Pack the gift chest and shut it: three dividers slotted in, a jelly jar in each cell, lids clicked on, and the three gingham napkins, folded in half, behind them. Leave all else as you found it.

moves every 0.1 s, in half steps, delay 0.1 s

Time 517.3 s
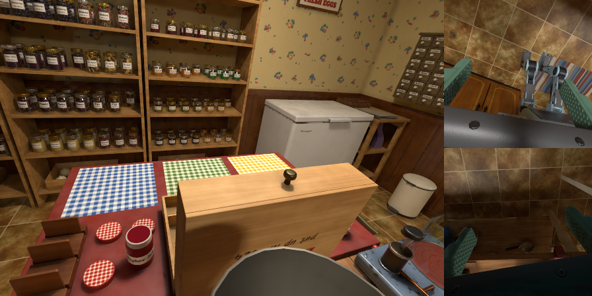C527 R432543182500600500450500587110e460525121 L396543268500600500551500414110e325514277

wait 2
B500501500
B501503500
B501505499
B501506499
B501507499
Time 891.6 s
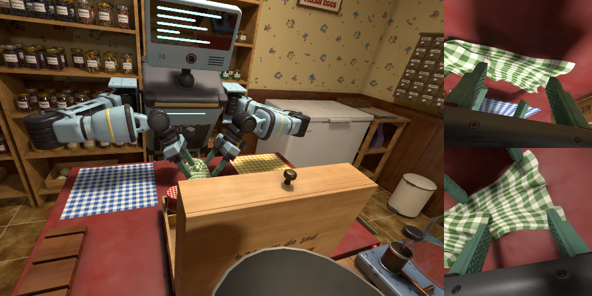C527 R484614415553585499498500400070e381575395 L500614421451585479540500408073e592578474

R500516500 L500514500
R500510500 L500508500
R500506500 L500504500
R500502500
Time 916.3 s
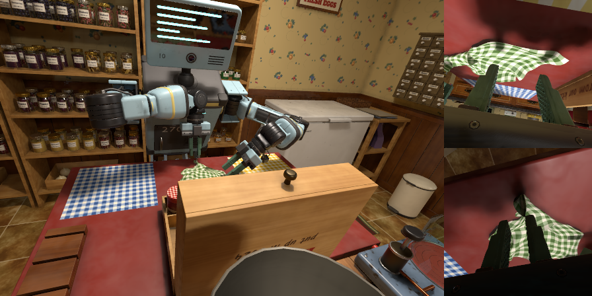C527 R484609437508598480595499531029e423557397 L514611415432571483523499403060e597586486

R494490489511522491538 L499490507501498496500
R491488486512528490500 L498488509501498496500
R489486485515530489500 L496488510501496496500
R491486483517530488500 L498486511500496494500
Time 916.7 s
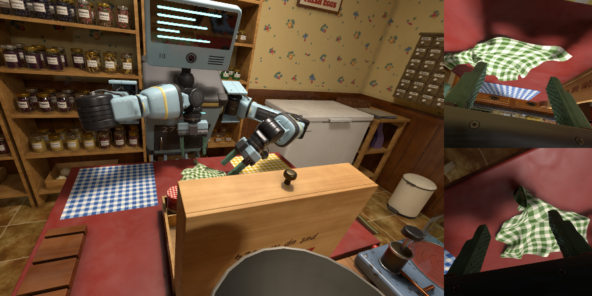C527 R483607435511598485598491516075e417558396 L514609417434573483524499403075e598584486

R491486483514530488500 L498486511500496494500
R489486485515532489500e457502496 L499486510501496496500e503494503
R492486485515532489500 L499486510501498496500e501486499
R492486485515530489500 L496488510503498494500
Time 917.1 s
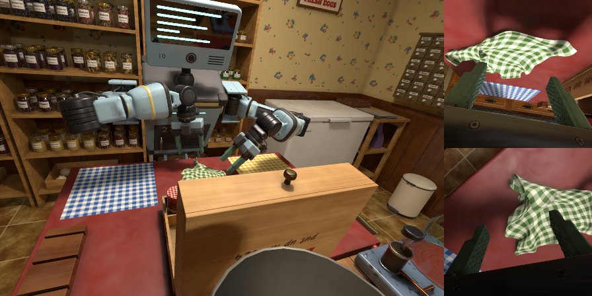C527 R481604432517598494598482490074e407560394 L514606419437575481527499404075e598582487

R492488488517530491500 L495486512501498493500
R494490486518530492500 L495486512500498494500
R494492486520530494500 L496486510501498496500
R492492485520530494500 L493488510503498497500
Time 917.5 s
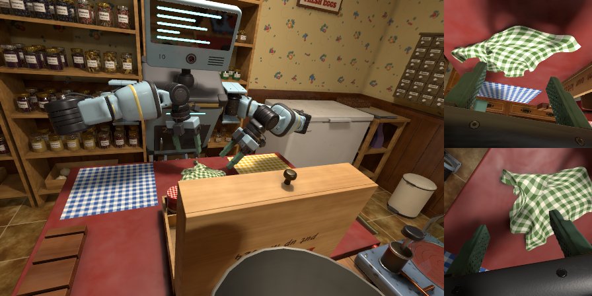C527 R479601428524597503590479462074e397563393 L513603422441579480529498404075e598578486

R491490486518530492500 L493488510501498496500
R492490488518530492500 L493488510501498496500
R494490486518530492500 L492486512501498496500
R494490486518530492500e465504506 L490486510503498497500
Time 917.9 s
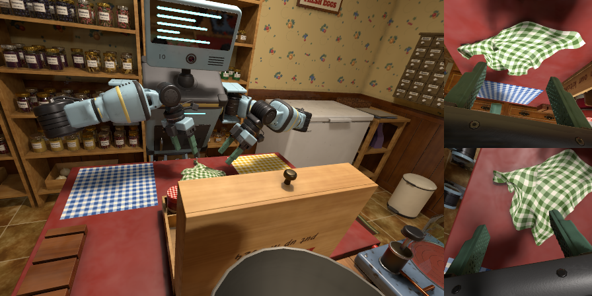C527 R477599425530595509579481442074e391565394 L512600424444580480531498405075e598576485

R494492486520530494500 L492488509503500497500
R494492486520530494500 L492490509503500494500
R492490485518530492500 L490488510
R492490485517530494500 L490488510503498497500
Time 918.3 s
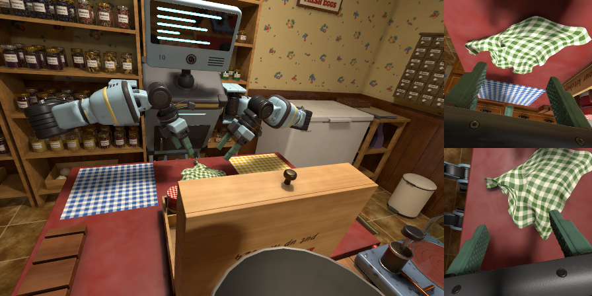C527 R476597422538591515562487423074e384567395 L510598426447582481531499405075e597574483

R494488486518530492500 L490488510503498497500
R494490486517528494500 L490488510503500497500
R495494487515524495500 L492490509503500497500
R498494490510518495500 L495492506
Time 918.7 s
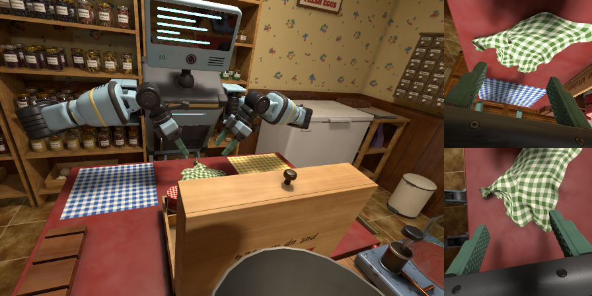C527 R474595419546587517542495410074e377569397 L508595428449584482532500405075e596571481

R498496493507512495500 L497496503
L499498501
R499500499
R500498500500500500500
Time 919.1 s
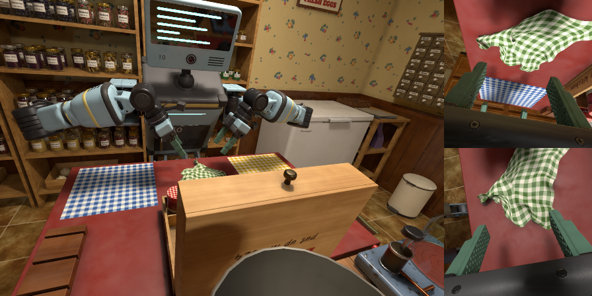C527 R474594417550585518533500406074e374570398 L507594429450585483532500405075e596570480

hold
R500500500 L500500500501498499461
R496502499 L497502500503496497500
R492504500503502500500 L493506499505492494500
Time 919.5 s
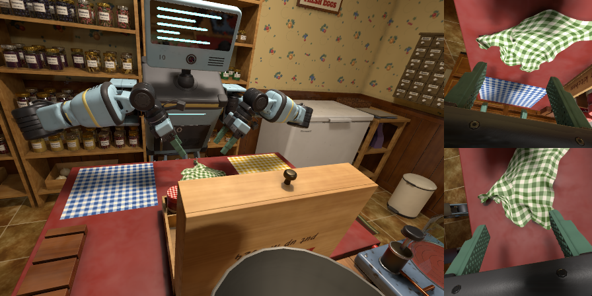C527 R474594417550585518533500406074e374570398 L507594429450585483533500406074e596570480

R486504501503504500500 L490510499510486493500
R483504501503504497500 L487512499512482490500
R482504499504504498500 L483514501515478487500
R479506499504504498500 L482516499516476485500
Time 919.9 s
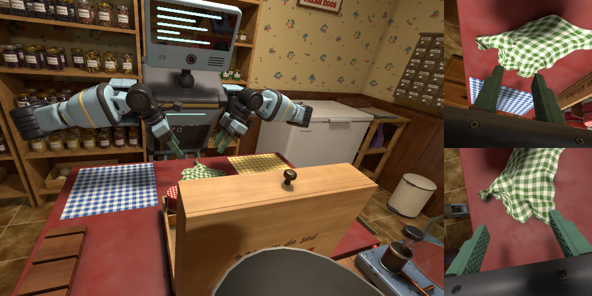C527 R471594418552584518531501405074e370571399 L505596429457589484542504409036e593568476

R477506501504506498500 L483516501518474487500e473470464
R477506501504506498500 L482518502516474485500
R476506500506504497500 L482522499515474484500
R476506500506504497500 L481526496513474482500
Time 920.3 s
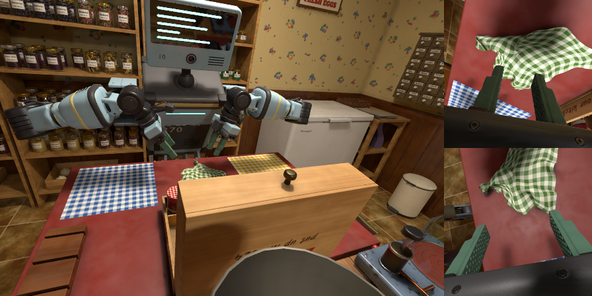C527 R466596418553583519527504404074e364573402 L501599429470595488560509420036e587562467

R476506500504506498500 L481528496513472482500
R477506501504506498500 L480528498511472483500
R477506501504506498500 L483530498511472483500
R479506499504504498500 L483528498511474483500
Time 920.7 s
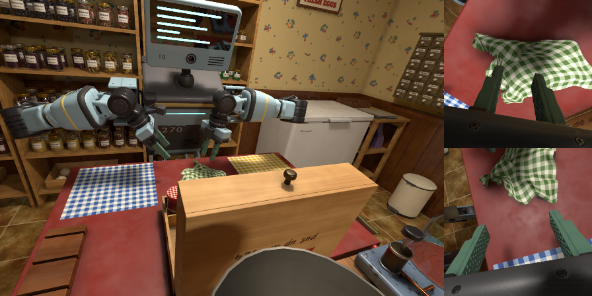C527 R461597418556581519523507403074e357575406 L497605429485599493576507436036e578559458

R480506501504504498500 L483524498509476484500
R482504499504504498500 L484522499507478487500
R486502501 L489518500505484491500
R492502500501502499500 L493512499505490494500
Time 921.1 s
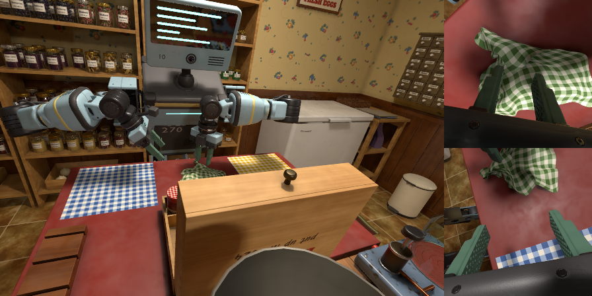C527 R456598418557579520520510403074e351576410 L493612428498600498588501453036e568557450

R496502499 L496506499503494497500
hold
hold
hold
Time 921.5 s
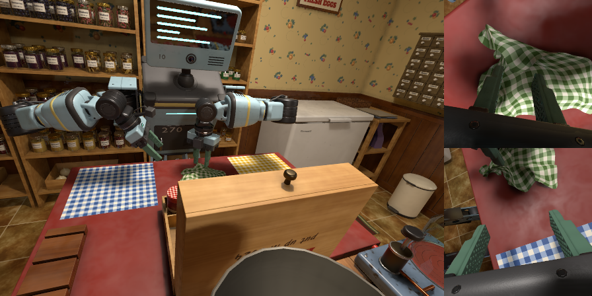C527 R455598418558579520519510402074e350576411 L492613428501600500590500457036e566557449

L501510501
L502522504
L502526504
L500524503
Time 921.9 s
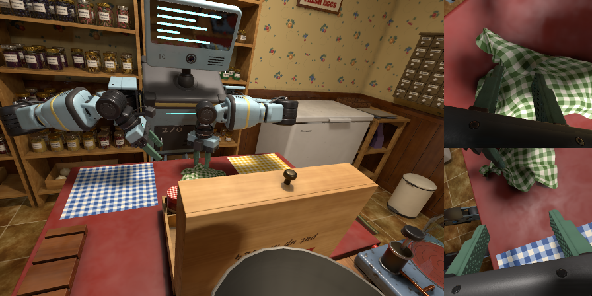C527 R455598418558579520519510402074e350576411 L492616429501600500590500457036e567558449

L500516500
hold
hold
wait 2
L500500500500500500464
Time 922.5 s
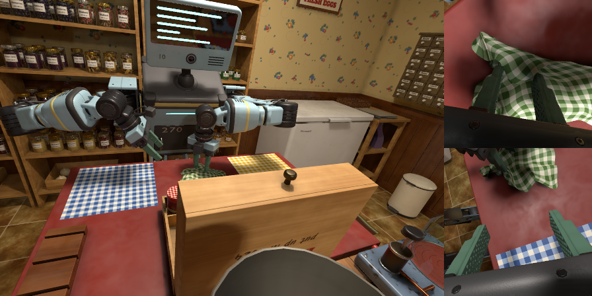C527 R455598418558579520519510402074e350576411 L492619429500600500590500457036e567560449

hold
hold
hold
hold
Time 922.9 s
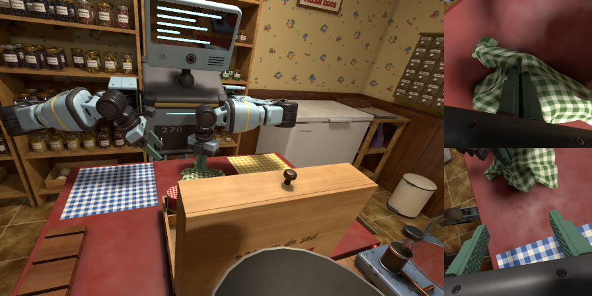C527 R455598418558579520519510402074e350576411 L492619429500600500590500457002e567560449

hold
hold
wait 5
L502488504496500504500
L503474506492500506500
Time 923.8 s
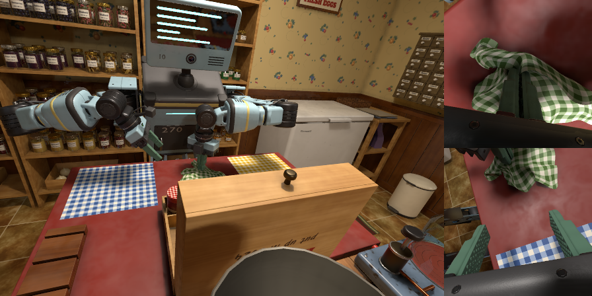C527 R455598418558579520519510402074e350576411 L492618429499600499590500457002e568560450

L503470506489500506500
L503474506489500506500
L500484503
Le500490503
